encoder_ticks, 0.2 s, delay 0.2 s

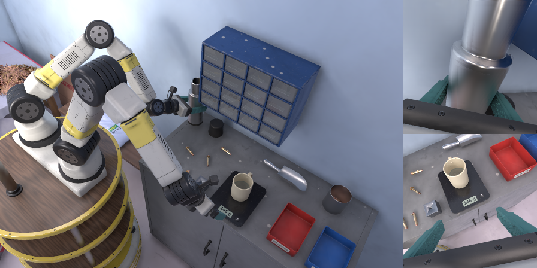R joints 70 13 -18 116 49 45 69, 239 -629 188, 49 -11 -87, -22 -98 0, 110. L joints -22 57 26 110 34 -63 141, 664 -251 129, 89 -26 -38, -29 -96 0, 74. Camera -236 -893 1152, 55 38 -75, 61 -79 5
2845,2195,1840,3366,2606,2563,2838,110,1796,2698,2341,3302,2434,1336,3656,74

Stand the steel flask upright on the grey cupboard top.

2845,2195,1840,3366,2606,2563,2838,110,1798,2706,2338,3271,2443,1351,3642,64
